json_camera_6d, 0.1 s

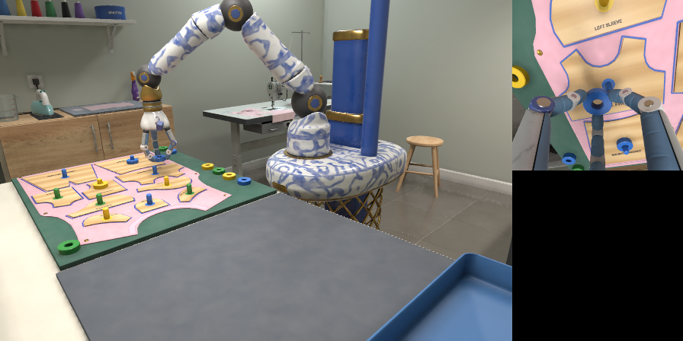R -319 -49 1153, 4 95 32, -100 1 9, 35, tips 0 -26 146, 22 13 146, -22 13 146. Base. Camera 386, -3 -95 -32
{"arm": {"position": [-0.319, -0.049, 1.153], "rotation": [-0.080, 0.327, -0.942, -0.996, 0.009, 0.088], "gripper": 0.035, "thumb": [0.000, -0.026, 0.146], "index": [0.022, 0.013, 0.146], "middle": [-0.022, 0.013, 0.146]}, "base": [0.000, 0.000, 0.000]}

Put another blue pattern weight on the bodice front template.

{"arm": {"position": [-0.333, -0.042, 1.142], "rotation": [-0.080, 0.324, -0.943, -0.996, 0.003, 0.085], "gripper": 0.020, "thumb": [0.000, -0.013, 0.142], "index": [0.006, 0.003, 0.139], "middle": [-0.007, 0.004, 0.139]}, "base": [0.000, 0.000, 0.000]}
